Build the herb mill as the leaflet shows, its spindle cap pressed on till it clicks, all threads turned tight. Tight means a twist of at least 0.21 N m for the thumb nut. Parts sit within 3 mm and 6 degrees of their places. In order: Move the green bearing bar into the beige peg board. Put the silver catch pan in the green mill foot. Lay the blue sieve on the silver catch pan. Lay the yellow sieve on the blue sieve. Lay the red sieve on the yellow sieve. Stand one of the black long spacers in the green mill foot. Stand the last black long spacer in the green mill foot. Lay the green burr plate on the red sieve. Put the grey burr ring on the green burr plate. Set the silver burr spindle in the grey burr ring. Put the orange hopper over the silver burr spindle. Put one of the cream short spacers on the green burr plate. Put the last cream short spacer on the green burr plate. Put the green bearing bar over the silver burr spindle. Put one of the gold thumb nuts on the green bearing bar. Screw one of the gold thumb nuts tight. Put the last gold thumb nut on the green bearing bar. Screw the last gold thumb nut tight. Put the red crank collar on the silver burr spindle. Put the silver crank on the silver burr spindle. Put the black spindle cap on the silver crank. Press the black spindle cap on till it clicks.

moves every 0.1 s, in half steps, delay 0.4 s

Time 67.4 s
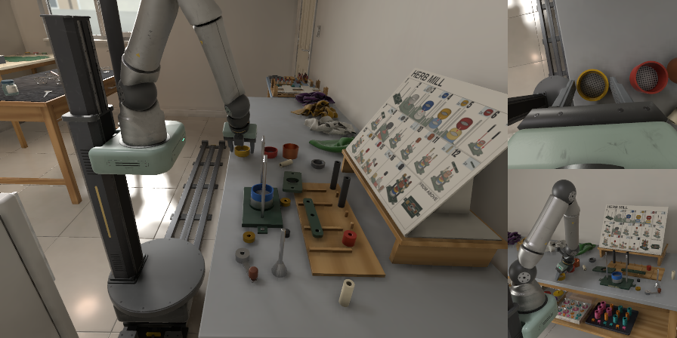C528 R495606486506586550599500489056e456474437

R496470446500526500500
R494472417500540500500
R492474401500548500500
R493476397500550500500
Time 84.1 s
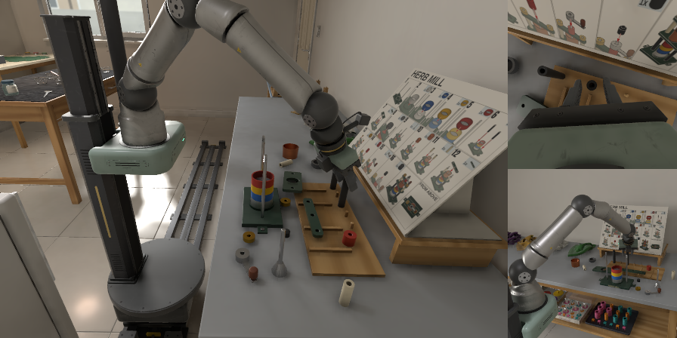C528 R566590403547587517535500406025e468491424

R500480500
R497462500500498500500
R486454498500492500500e476480499
R469452492501484501500
R450444486501474501500
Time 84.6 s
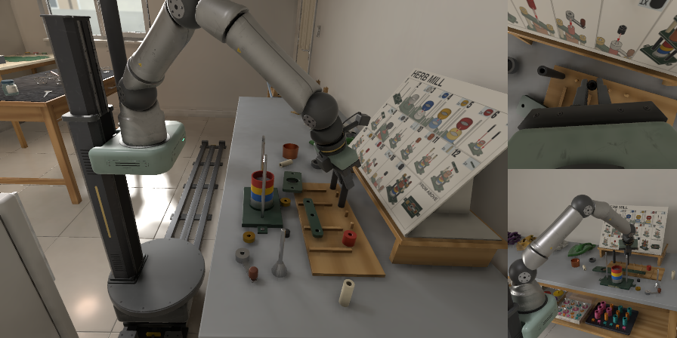C528 R566589403547587517535500406016e468490424

R436434483500468500500
R427434480500466500500
R426436482501464501500
R426438482501464501500
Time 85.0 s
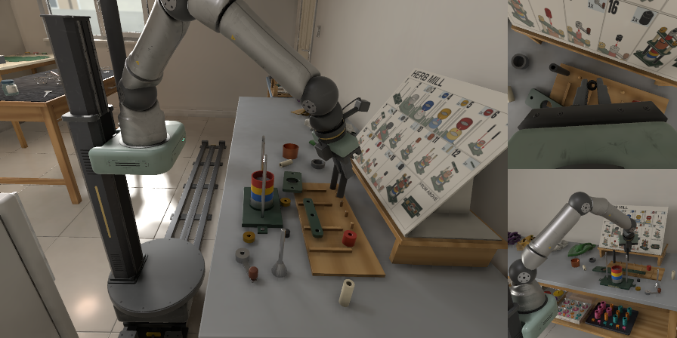C528 R561579402545587521543500410016e461485423

R425436481500464500500
R425436481500464500500
R425436481501464501500
R423440479501464501500e463490492
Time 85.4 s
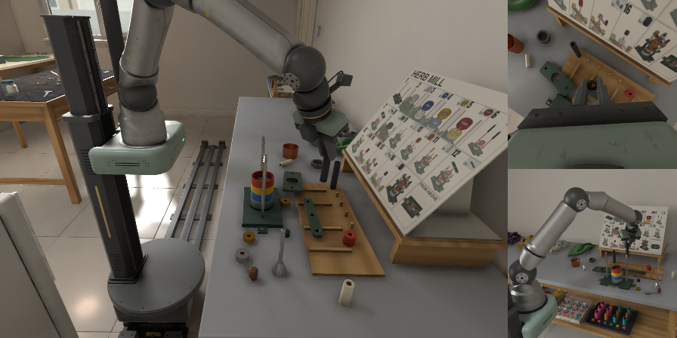C528 R545564397538587532565500424016e450479422

R422444478501466501500
R426456479501468501500
R436472483500472500500
R456496488500482500500
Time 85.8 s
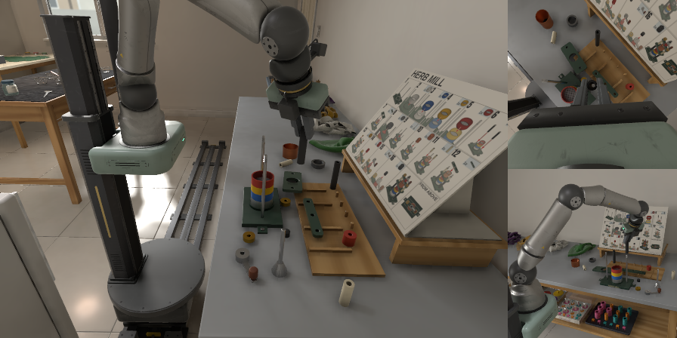C528 R528550393528587541583500444016e441475422

R476514493
R490516496501498501500
hold
hold
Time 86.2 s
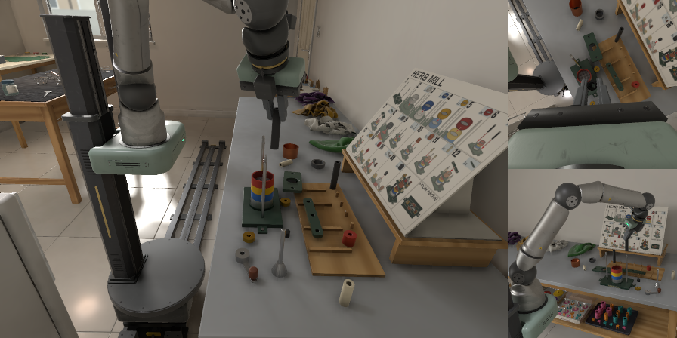C528 R513542389518587546593499464016e436474421

R501500501
hold
hold
hold
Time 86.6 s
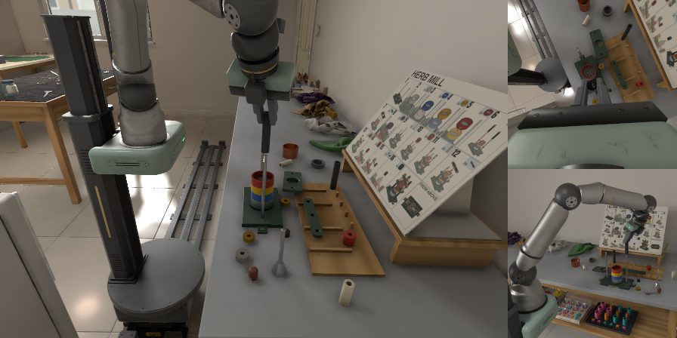C528 R511544388517586547594500466016e436474420

R500504500
R500510500
R500514500
R501516499
R501516499
R500516500
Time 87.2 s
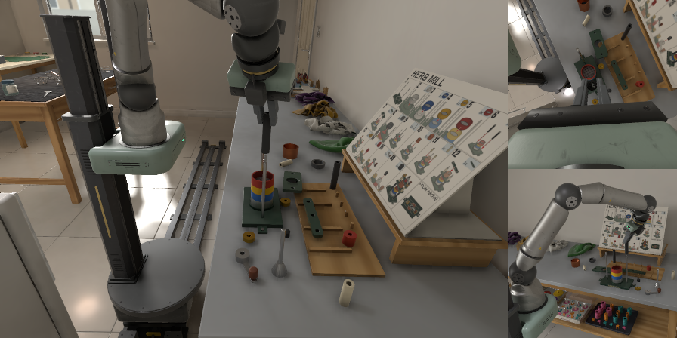C528 R511545388517586547594500466016e436474420

R499516501
R500516500
R500512500
R500510500
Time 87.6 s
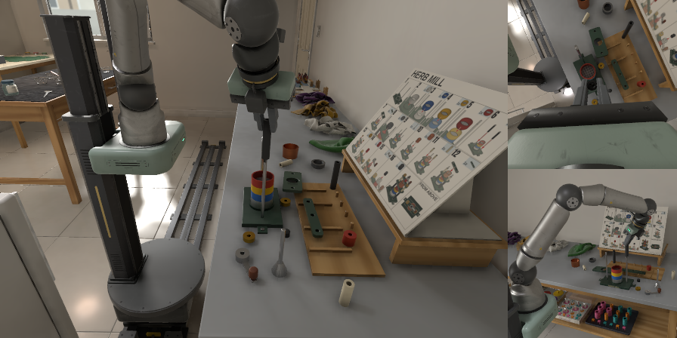C528 R511549388517586547594500466016e436475419

hold
hold
hold
hold
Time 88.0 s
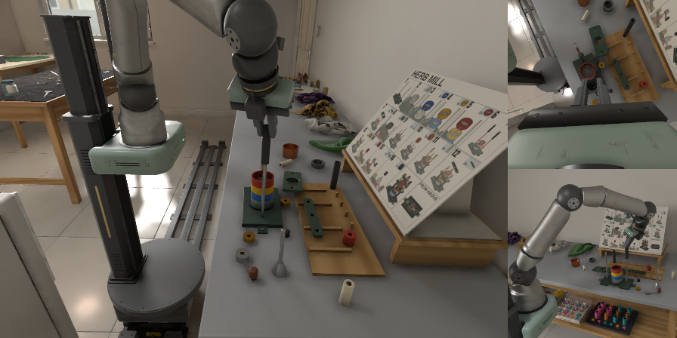C528 R511552388517587547594500466016e437475419

R500522500
R500546500
R500562500e502516480
R500566500e502518477
R500570500e507520479
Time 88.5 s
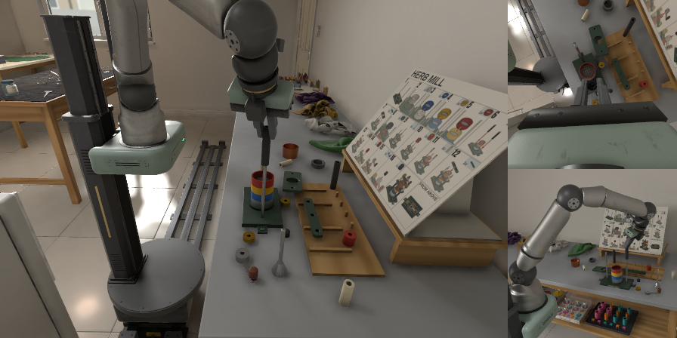C528 R511554388517587547594500466016e437476418

R500570500e509522479
R500570500e509524479
R500568500e509524479
R500562500
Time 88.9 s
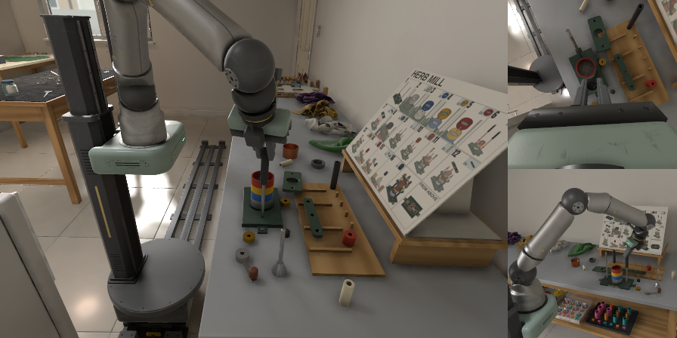C528 R511568388517586547594500466016e438480414

R499552499
R499538499
R500524500
R500510500
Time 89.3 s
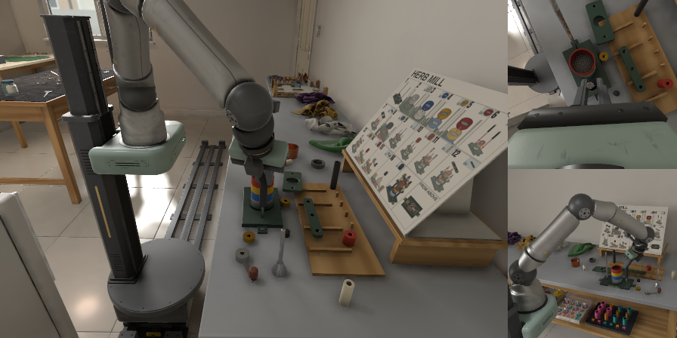C528 R511583388517586547594500466016e440486409

hold
hold
R500502500500500500512
hold
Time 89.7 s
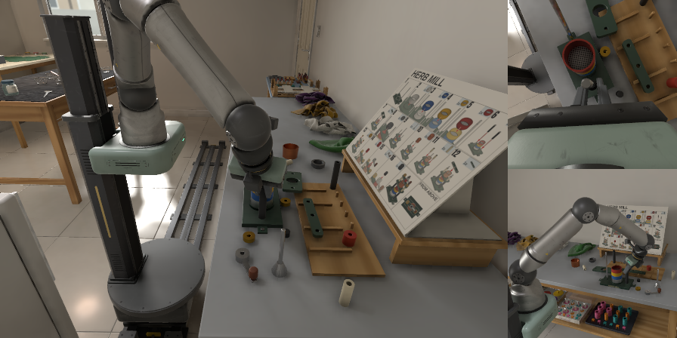C528 R511589388517586547594500466016e442488407

hold
hold
R500488500
R500466500
R502446504
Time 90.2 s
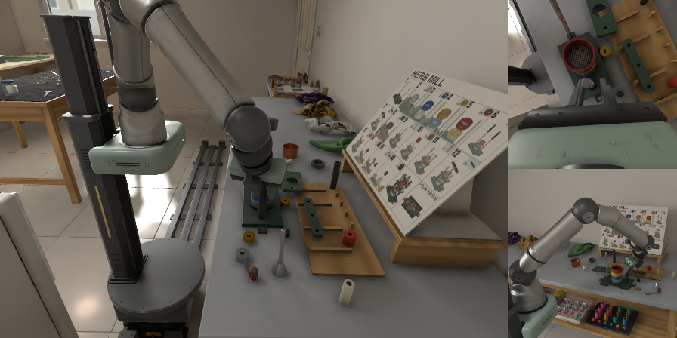C528 R511589388517586547594500466028e442488407

R504436510
R510444524
R518462545
R530480564500502500500e503478528
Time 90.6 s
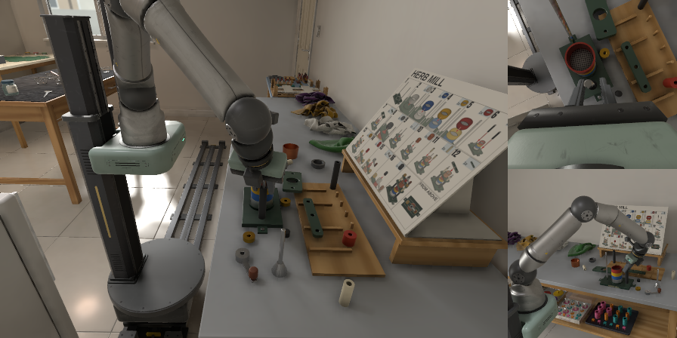C528 R511583389517586547594500466028e440485409

R547492575500506500500e512482528
R564496575500508500500e525490526
R578496569500510500500e534500522
R588494559500512500512
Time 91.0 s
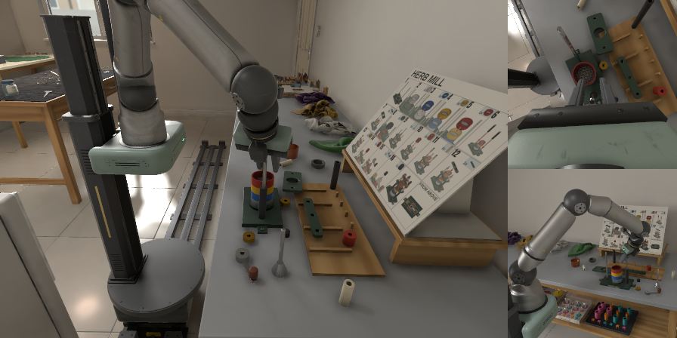C528 R515574398517587547594500465028e440479416

R594494549500512500500
R597494543500510500500
R598498536500510500500
R598504533499512499500
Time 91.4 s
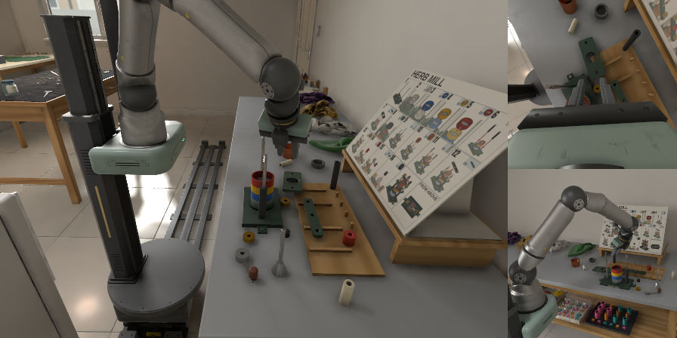C528 R532573413521587545591500458040e448479421

R596514533500512497500
R574526527501508499500
R547536517500506500500e535534495
R523530508
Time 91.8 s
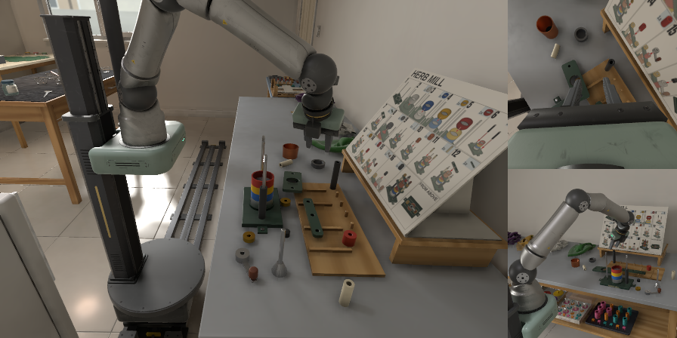C528 R553572422524587543587501451040e461485424

R507514501
R501504499
hold
hold
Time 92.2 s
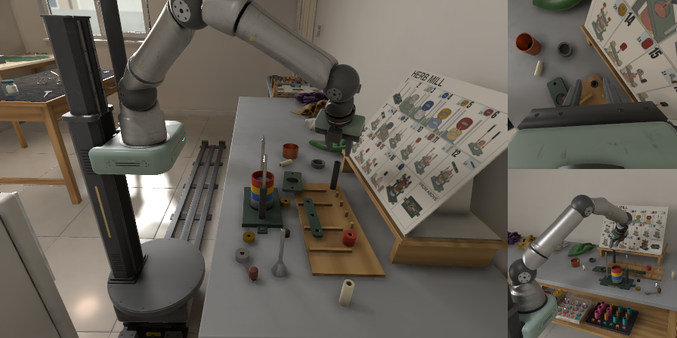C528 R565579426526587542585501447040e470492424

hold
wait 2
R500520500
R500538500
R500542500
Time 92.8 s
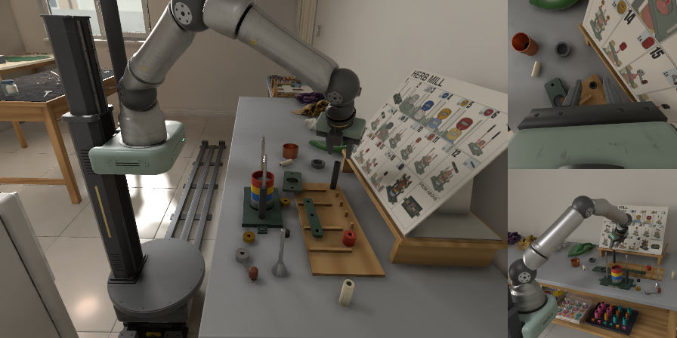C528 R565579426526587542585500447040e470492424

R500534500
R500526500
R500518500
R500510500
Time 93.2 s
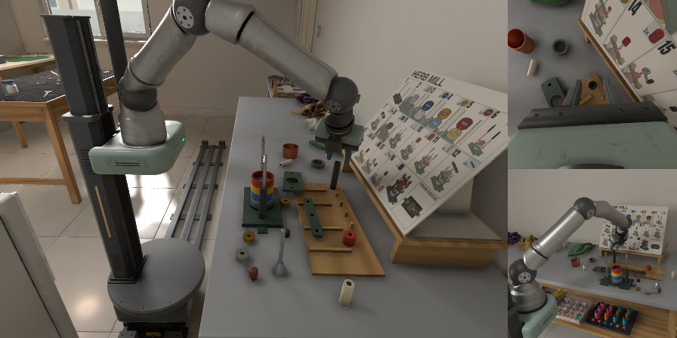C528 R565585426526587542585500447040e471495423

hold
hold
R500500500500500500469
hold
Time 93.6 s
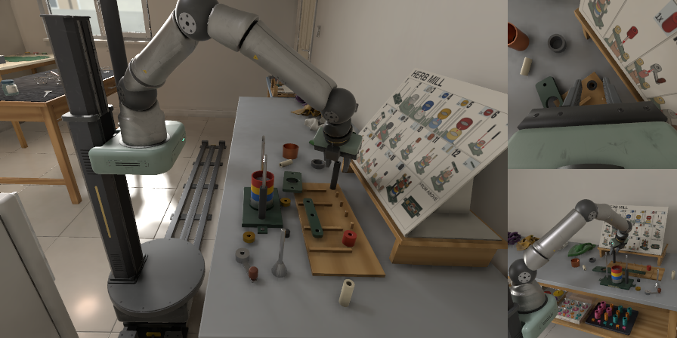C528 R565590426526587542585500447040e473497422

hold
hold
R500496500
R499482501
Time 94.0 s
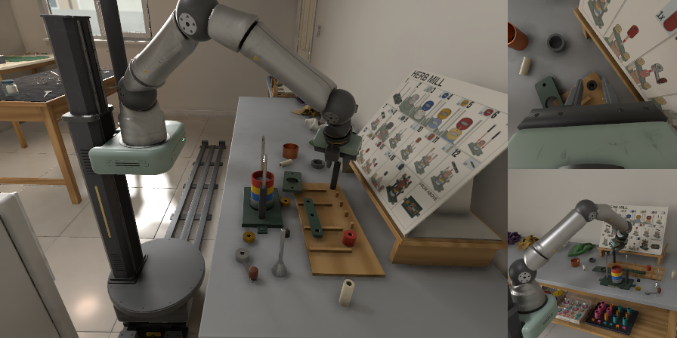C528 R565590426526587542585500447016e473497422

R497464500
R486454498
R470452494
R450444491500498500500
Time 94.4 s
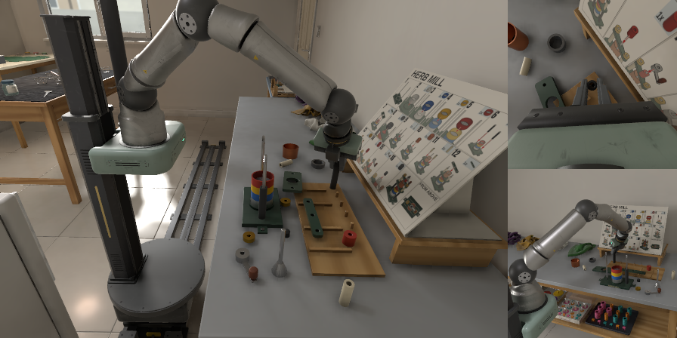C528 R565588426526587542585500447016e472496422

R436436492
R429434490
R426436488500498500500
R426436488e432452516
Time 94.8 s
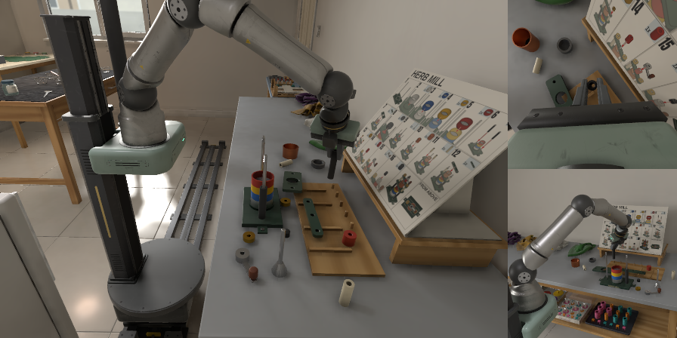C528 R559577425526587542585500447016e465488424

R425436489501498501500
R426436488501498501500
R426436488
R423438488500496500500
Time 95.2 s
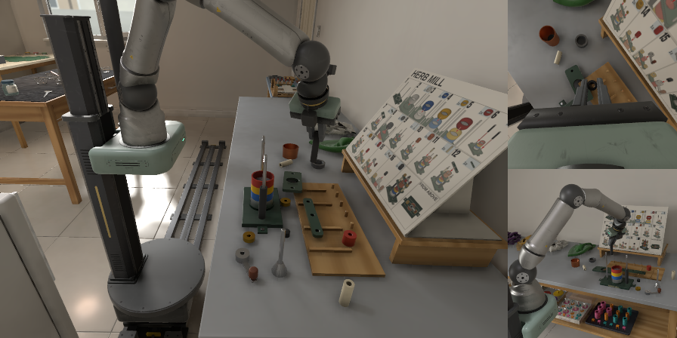C528 R543563422527587542585499448016e450475428

R423442488
R428456489
R436472489
R456496491
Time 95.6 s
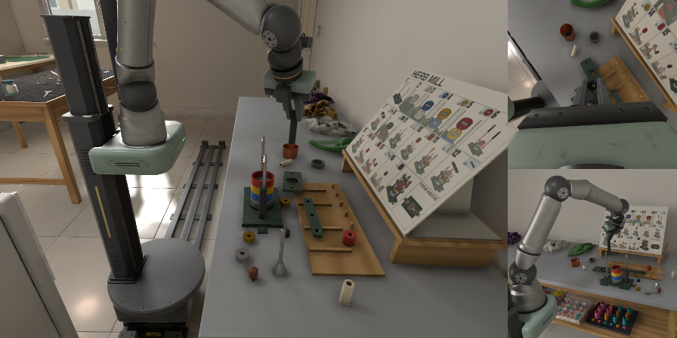C528 R526549420526587543586499449016e437466436

R476514496501498501500
R491514497
R499506499
hold
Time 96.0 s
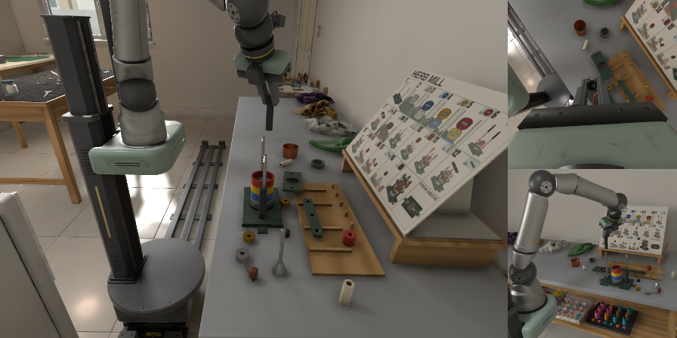C528 R512542417526587543586499449016e429461443

R500500500
hold
hold
hold
R500506500
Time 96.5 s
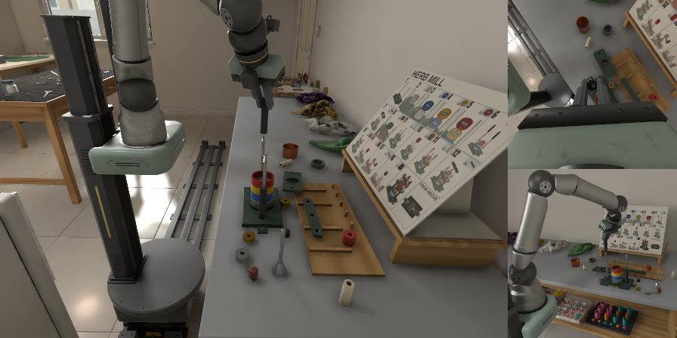C528 R511544417525586544587500450016e429461443

R500510500
R500514500
R500516500
R500516500
R500516500
R500516500
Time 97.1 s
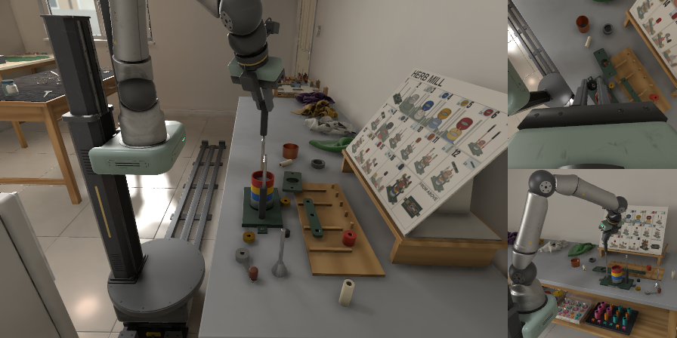C528 R511546417525586544587500450016e429462442

R500516500
R500514500
R500512500
hold
